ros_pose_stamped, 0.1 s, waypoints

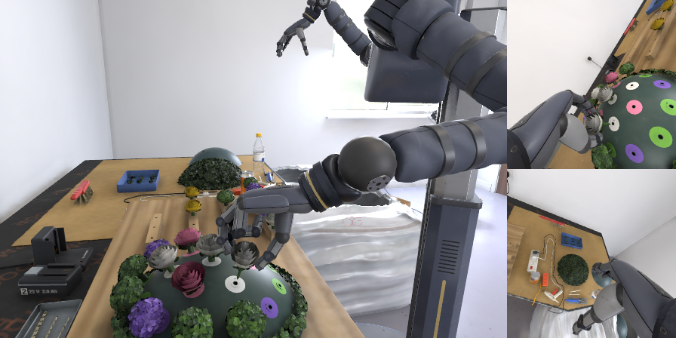R 456 -393 604, 0 0 -100, 100 0 0, 96, tips 15 -12 123, 21 106 124, 4 106 125, -13 107 122, -28 104 102. L 251 579 224, 32 20 -93, -95 0 -32, 37, tips 15 -20 124, 23 -72 125, 6 -72 125, -10 -43 56, -22 -42 51. Base. Camera 71 1004 471, 36 -90 -24, -93 -37 1
right_pose: {position: {x: 0.4556, y: -0.3933, z: 0.6037}, orientation: {x: -0.707, y: -0.708, z: 0.000, w: 0.000}}
right_gripper: {position: 0.0960}
right_thumb: {thumb_x: 0.0149, thumb_y: -0.0120, thumb_z: 0.1231}
right_index: {index_x: 0.0211, index_y: 0.1056, index_z: 0.1242}
right_middle: {middle_x: 0.0039, middle_y: 0.1063, middle_z: 0.1253}
right_ring: {ring_x: -0.0126, ring_y: 0.1067, ring_z: 0.1216}
right_little: {little_x: -0.0281, little_y: 0.1044, little_z: 0.1022}
left_pose: {position: {x: 0.2512, y: 0.5793, z: 0.2236}, orientation: {x: -0.706, y: 0.682, z: -0.043, w: 0.186}}
left_gripper: {position: 0.0369}
left_thumb: {thumb_x: 0.0148, thumb_y: -0.0204, thumb_z: 0.1241}
left_index: {index_x: 0.0233, index_y: -0.0721, index_z: 0.1250}
left_middle: {middle_x: 0.0059, middle_y: -0.0725, middle_z: 0.1245}
left_ring: {ring_x: -0.0101, ring_y: -0.0434, ring_z: 0.0555}
left_little: {little_x: -0.0220, little_y: -0.0421, little_z: 0.0507}
base: {forward: 0.0000, left: 0.0000, turn_left: 0.000}

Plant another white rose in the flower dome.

right_pose: {position: {x: 0.4553, y: -0.3939, z: 0.6028}, orientation: {x: -0.707, y: -0.708, z: 0.000, w: 0.000}}
left_pose: {position: {x: 0.2514, y: 0.5793, z: 0.2238}, orientation: {x: -0.703, y: 0.686, z: -0.040, w: 0.186}}
left_gripper: {position: 0.0222}
left_thumb: {thumb_x: 0.0157, thumb_y: -0.0296, thumb_z: 0.1227}
left_index: {index_x: 0.0228, index_y: -0.0666, index_z: 0.1241}
left_middle: {middle_x: 0.0057, middle_y: -0.0680, middle_z: 0.1235}
left_ring: {ring_x: -0.0103, ring_y: -0.0437, ring_z: 0.0553}
left_little: {little_x: -0.0213, little_y: -0.0411, little_z: 0.0514}
